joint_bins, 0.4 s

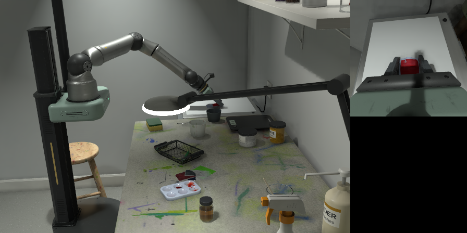R joints -55 77 -48 80 122 13 115, 739 264 2, 73 2 -69, 3 -100 0, 54. Torso joints 533. Base. Camera 504 -1884 698, -1 94 -34, 100 0 -4

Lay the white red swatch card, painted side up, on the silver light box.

128 131 128 126 131 128 128 124 128 128 128 128
